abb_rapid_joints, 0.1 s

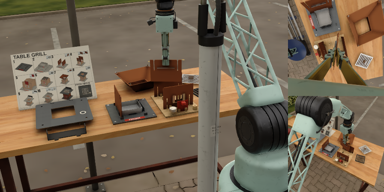R joints -1 40 84 0 55 -67, 906 11 223, 3 0 -100, 92 -38 3, 2. Torso joints 150. Camera -765 568 852, 88 -23 -42, -27 -96 -5
MoveAbsJ [-0.8,39.5,83.6,-0.1,55.3,-66.7], vmax, fine, tool0;
g_MoveTo 2.4;
Set_torso [149.9];

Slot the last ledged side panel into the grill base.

MoveAbsJ [-2.4,38.4,83.0,-0.1,57.5,-55.0], vmax, fine, tool0;
g_MoveTo 0.0;
